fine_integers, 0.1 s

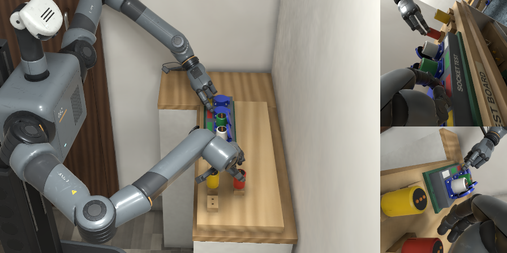R 633 -20 113, 50 19 -85, -35 94 0, 45, tips 17 16 124, 26 77 124, 6 78 124, -13 41 67. L 502 359 78, 49 6 -87, -41 90 -17, 0, tips 35 -77 95, 29 -110 121, 6 -40 64, -13 -38 59. Base. Camera 647 -1120 1175, -11 77 -63, 99 15 1
63279,-1982,11336,-4645,25423,1292,4468,1684,1645,12367,2634,7747,12426,560,7778,12434,-1313,4053,6687,50217,35934,7807,-6105,25590,-835,0,3507,-7740,9474,2948,-10952,12051,560,-4015,6443,-1303,-3767,5941,0,0,0

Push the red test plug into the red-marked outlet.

63285,-1969,9840,-4756,25418,1328,1650,1685,2691,12366,2534,6601,12424,560,6574,12435,-1317,4053,6698,50599,35953,8482,-6113,25563,-829,0,3569,-7739,9487,2955,-11053,12030,560,-4022,6513,-1253,-3767,6000,1,3,0
